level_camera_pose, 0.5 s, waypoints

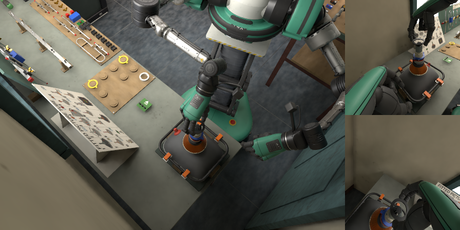R 83 840 376, 9 99 -9, -68 0 -74, 48, tips 15 15 124, 24 78 125, 6 78 125, -10 40 64, -21 39 58. L 271 887 337, -21 88 43, 89 -1 45, 21, tips 15 -21 125, 15 -72 125, 6 -43 74, -10 -40 66, -21 -39 60. Base. Camera 1152, 0 90 44, 100 0 0
R521710344509599491432500426048t500500500i500500500m500500500r500500500l500500500 L568722334479588543589499545021t500500500i500500500m500500500r500500500l500500500 B500500500

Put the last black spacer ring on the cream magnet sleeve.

R521720344510599491432500426045t500501500i500499500m500499500 Lm500500499
